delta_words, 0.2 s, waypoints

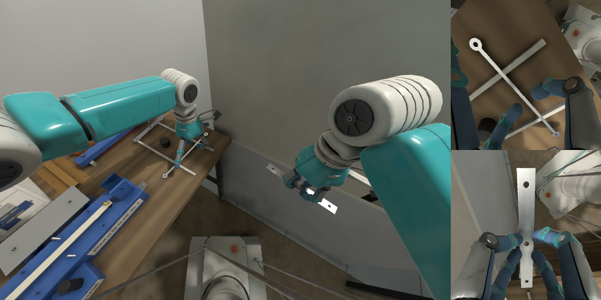R 173 328 134, 1 100 0, -100 1 -8, 20, tips 0 -14 122, 19 0 123, 0 19 123, -16 0 123. L -107 412 308, -1 100 -1, 91 1 -41, 19, tips 0 18 112, 96 0 109, 0 -15 111, -96 0 109. Base. Head 0 55. Camera 454, 0 82 57, 100 0 0

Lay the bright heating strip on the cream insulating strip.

R right 0 close 15t500508496i487500494m500487494r513500494 L right 0 tipaway 0 close 5t500498498i499500501m500505497r502500502 B500500500
